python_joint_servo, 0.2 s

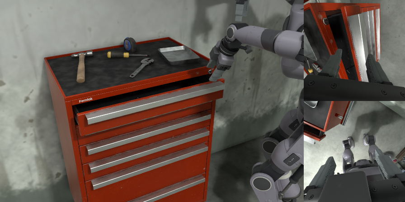R joints 122 5 -83 85 -58 101 -95, 341 22 304, 0 0 -100, 0 -100 0, 94. L joints 23 105 -19 135 -82 54 -107, 366 322 152, 44 -26 -86, -43 79 -45, 56. Torso joints 359. Camera 72 1397 628, 40 -78 -48, -89 -45 -2
right.servo_j([2.133, 0.088, -1.454, 1.491, -1.016, 1.757, -1.651])
right.gripper.move(0.094)
left.servo_j([0.405, 1.826, -0.329, 2.358, -1.439, 0.944, -1.861])
left.gripper.move(0.056)
torso.move(0.359)

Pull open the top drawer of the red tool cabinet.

right.servo_j([2.133, 0.087, -1.454, 1.490, -1.016, 1.757, -1.652])
left.servo_j([0.479, 1.900, -0.584, 2.366, -1.573, 0.650, -1.781])
